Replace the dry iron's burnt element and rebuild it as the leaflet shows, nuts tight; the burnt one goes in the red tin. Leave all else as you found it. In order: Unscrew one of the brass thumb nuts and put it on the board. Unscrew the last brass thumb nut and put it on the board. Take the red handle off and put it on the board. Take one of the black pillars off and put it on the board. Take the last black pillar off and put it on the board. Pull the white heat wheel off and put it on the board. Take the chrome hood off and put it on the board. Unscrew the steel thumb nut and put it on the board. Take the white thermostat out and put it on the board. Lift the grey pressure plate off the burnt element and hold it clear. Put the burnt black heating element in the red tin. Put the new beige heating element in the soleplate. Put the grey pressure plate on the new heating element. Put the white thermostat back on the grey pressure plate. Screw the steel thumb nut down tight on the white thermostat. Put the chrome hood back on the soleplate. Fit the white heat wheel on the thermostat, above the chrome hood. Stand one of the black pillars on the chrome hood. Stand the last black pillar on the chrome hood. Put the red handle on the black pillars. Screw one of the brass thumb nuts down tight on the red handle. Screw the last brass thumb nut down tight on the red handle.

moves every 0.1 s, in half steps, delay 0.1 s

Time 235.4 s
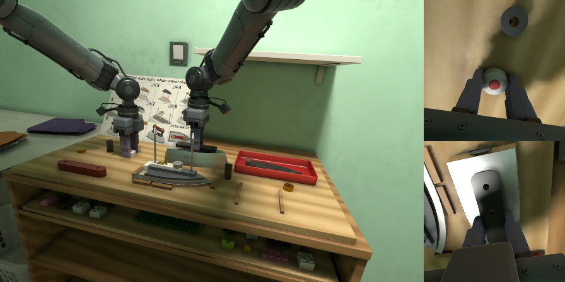C518 R494561423500600500524500597032e525462353 L438573427500600500523500597035e396471364

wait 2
Re495506490
Re487512479
Re484514475
R498500500e482514477
R498498500e482512479
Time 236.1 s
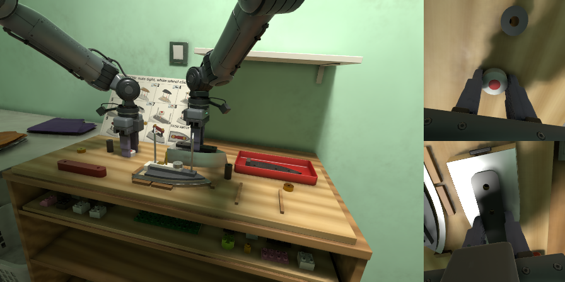C518 R494561423500600500524500597031e523464350 L438573427500600500523500597035e396471364

R500486500e489510479 L500484500
R500470500 L500464500
R500444498 L498438494
R496422494 L495416484
R491412483 L485410465
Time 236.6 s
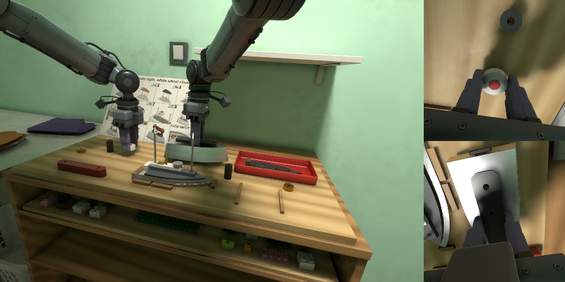C518 R494555423500600500524499597031e521467343 L438565426500600500524500597035e394471360

R486410469 L476414446
R483414457 L471420434
R478418450 L469428432
R472430440 L474444446
R467446427 L483464463
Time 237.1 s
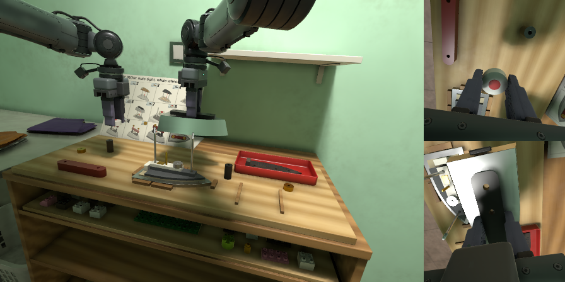C518 R490530413500600501524499597031e518472328 L431541412500600501524499597035e399475336

R464468419500502500500 L491482479
R462488419
R470498438
R481498461
R491498481
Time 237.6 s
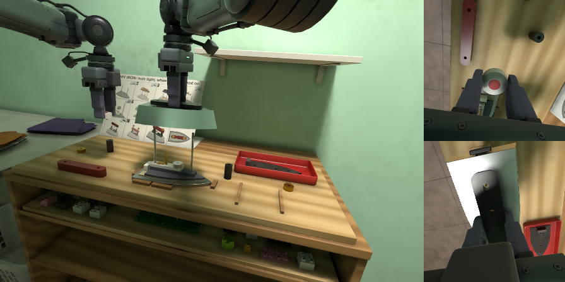C518 R481523393501600501525499597031e518475312 L429536407500600500523500597035e406474329

hold
hold
R500500502
hold
hold
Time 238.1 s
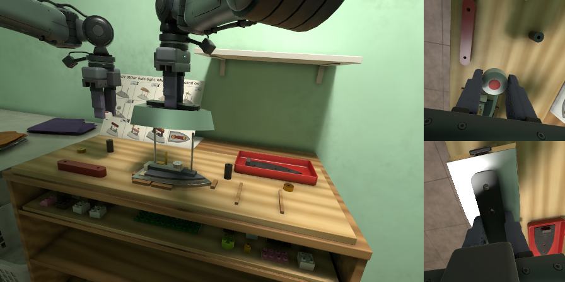C518 R480523391500600501525499597031e518475310 L429536407500600500523500597035e406474329

R500516500
R500534500498500502500
R502554500
R500562502
R502548500
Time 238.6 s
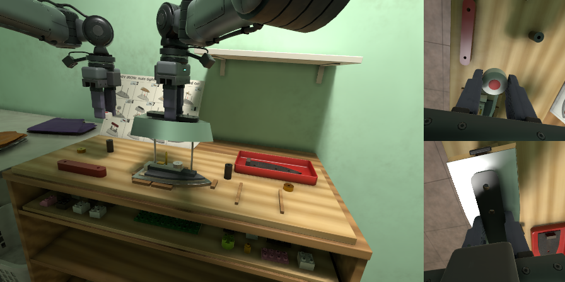C518 R480532391500600499525501597031e519475311 L429536407500600500523500597035e406474329

R500526500
R500514500
R500510500
R500506500
hold
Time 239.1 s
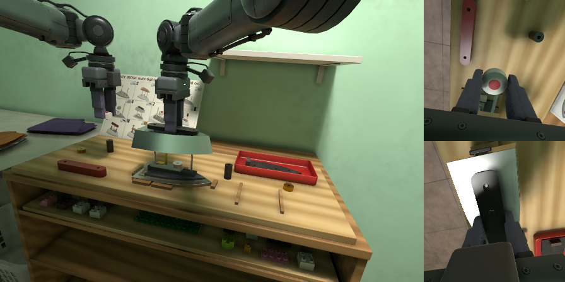C518 R480538391500600500525500597031e522475312 L429536407500600500523500597035e406474329

hold
hold
R500516500
R500534500
R500548500
R500556502
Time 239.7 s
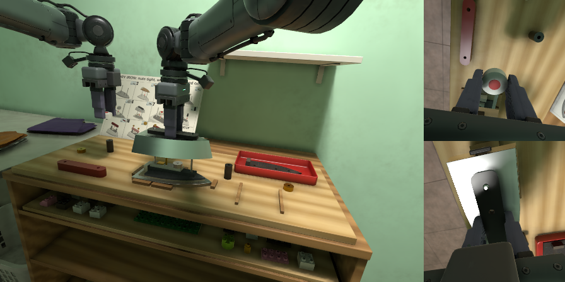C518 R480543391500600499525501597031e523475313 L429536407500600500523500597035e406474329

R500560502
R500556500
R500540500
R500526500502500500512
hold
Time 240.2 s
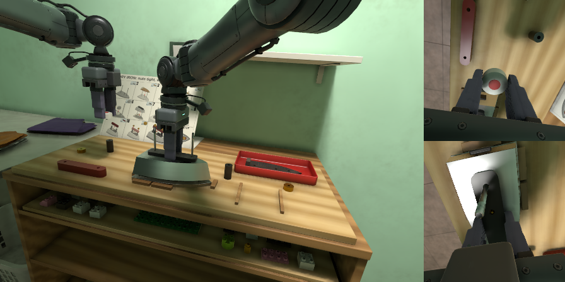C518 R480558391500600500525500597031e525474319 L429536407500600500523500597035e406474329

R500502498
hold
hold
hold
R500498500
R500484500
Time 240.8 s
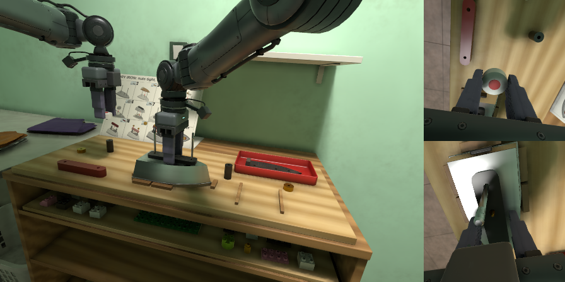C518 R480559391500600500525500597043e526474319 L429536407500600500523500597035e406474329

R500468500
R500446500
R500428500 L502500500
R500422500 L510500497
R502424502 L525498492
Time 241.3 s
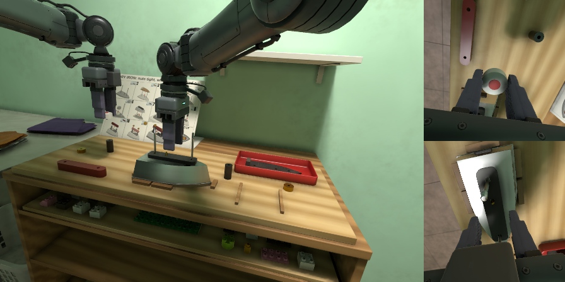C518 R480548391499600501525500597043e525475315 L429536407500600500523500597035e406474329

R512438503 L545496485
R526454504498500500495 L564494481
R554472506 L576494475
R581486510 L582492474
R595502511 L586494474
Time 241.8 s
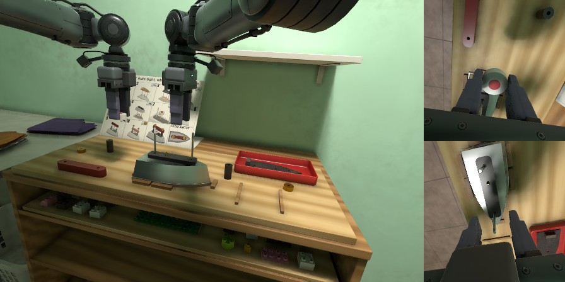C518 R487532392499600500525500597043e521475309 L443535403499600500523500597035e405474329

R595518513 L586496474
R585542512 L582498474
R574564509500498498500 L580500474
R562576508 L570504477
R550576506 L557512482
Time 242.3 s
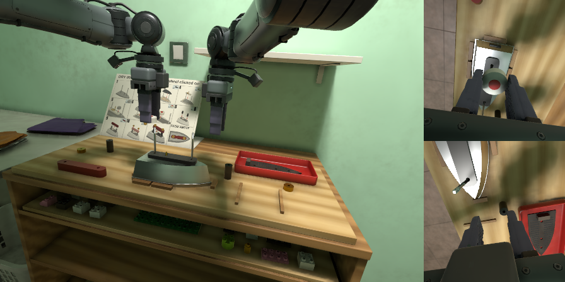C518 R511541395500600499524501597038e525475308 L466534395499600500523500597035e407475335

R534560504 L539530489
R520538503 L523544494
R508518503 L508540497
L502528498
L500516500
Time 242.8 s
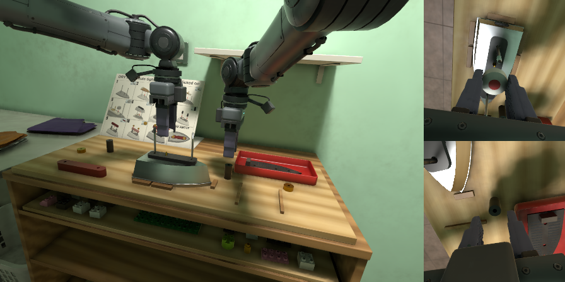C518 R519555396500600500524500597038e532474312 L475542392499600500523500597035e405475345

hold
hold
hold
L500516498
L500532498
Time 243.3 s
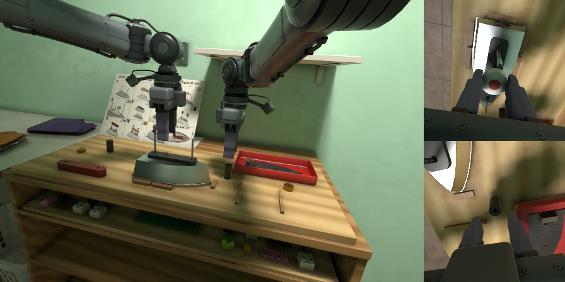C518 R519555396500600500524500597038e532474312 L475544392500600500523500597035e404475346

L498538500
L500536502
L500528500
L500516500
L500512500
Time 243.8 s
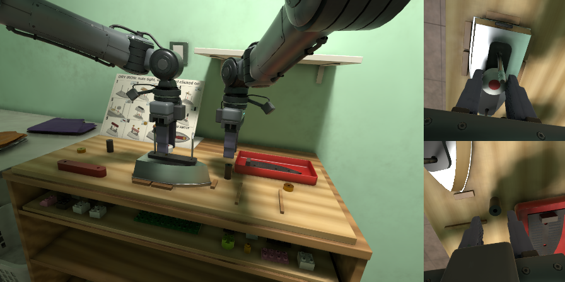C518 R519555396500600500524500597038e532474312 L475554392500600500523500597035e402474353

L500512500
L500514498
L500514498
L500518498
L498520498
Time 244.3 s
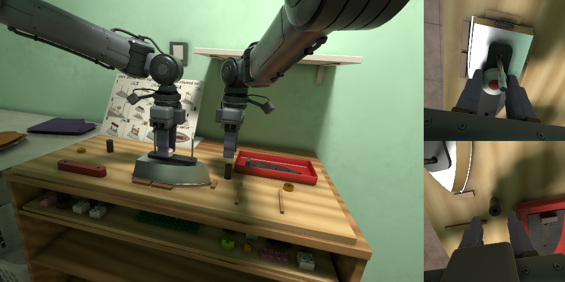C518 R519555396500600500524500597038e532474312 L475556392500600500524500597035e402473354

L500520498
hold
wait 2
L500512498
L500508498
L500502498
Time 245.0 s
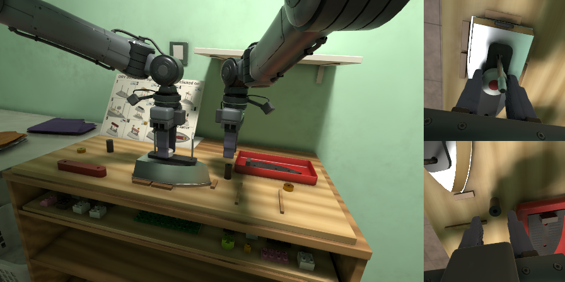C518 R519555396500600500524500597038e532475312 L475556392500600500524500597035e402474354

L500498498
L500496498
hold
hold
R500520500
R500544500
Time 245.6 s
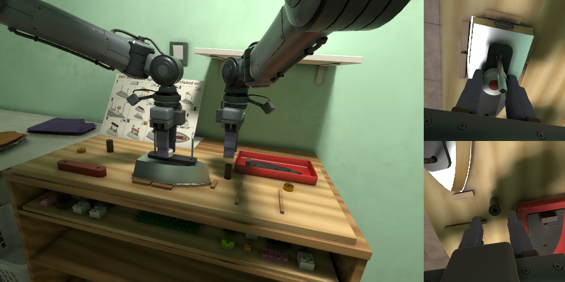C518 R519555396500600500524500597038e532475312 L475556392500600500523500597035e402474354

R500564502e511498521
R500574500502500500500e506496529
R500558500e504496524
R502532500
R498512500
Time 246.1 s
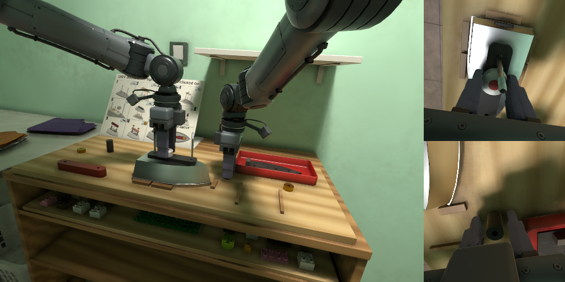C518 R520571396500600500524500597038e535474318 L475556392500600500523500597035e402473354

hold
hold
R500502500500500500462 L500496498500502500512
hold
R500500500
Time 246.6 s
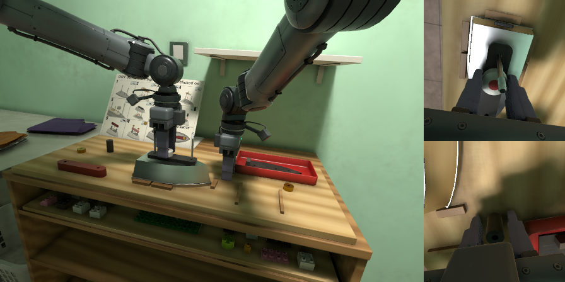C518 R519572396500600500524500597038e535474319 L475556392500600500524500597035e402473354

hold
hold
hold
R500498500 L500498500
R500486500 L500484500
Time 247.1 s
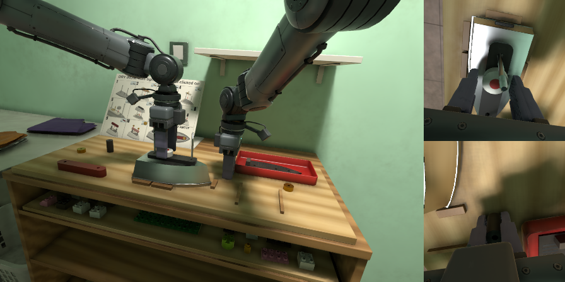C518 R519572396500600500524500597021e535474319 L475556392500600500524500597047e402473354

R500470500 L500464500
R498448500 L502434500
R496426500 L502414500
R488414493 L496420502
R476410492 L487438507
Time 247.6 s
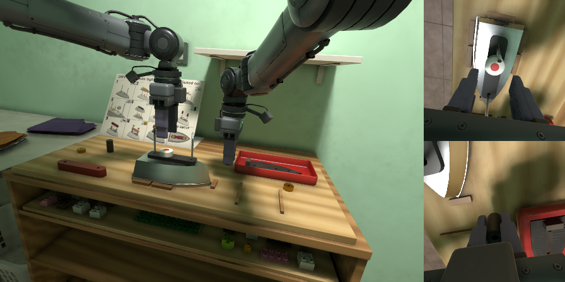C518 R519558396500600501524499597021e534474313 L476540392500600500524500597047e405475345

R467410490 L462458525
R463412489 L439476544500500500491
R453420487 L422496552
R443430482 L416510558
R431452479 L414522558
